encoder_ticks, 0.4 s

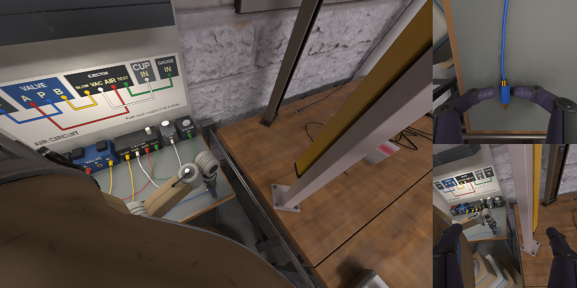R joints 80 117 -38 144 -26 46 -136, 241 -256 544, 45 78 -44, 76 -59 -27, 126, tips 0 -74 146, 0 74 147. L joints 0 0 -18 99 -4 -99 -102, 299 182 5, -1 1 -100, 55 83 0, 23, tips 0 20 130, 0 -19 130. Torso joints 647. Base. Head 27 51. Camera 81 32 671, 56 29 -78, 45 -89 0
2963,3384,1618,3681,1754,2577,503,126,0,-74,146,0,74,147,2044,2044,1845,3173,2003,921,890,23,0,20,130,0,-19,130,647,0,0,2048,2355,2627

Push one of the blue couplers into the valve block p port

2962,3383,1618,3681,1754,2577,502,126,0,-74,146,0,74,147,2043,2044,1846,3168,2003,928,890,23,0,20,129,0,-20,130,647,0,0,2048,2355,2627
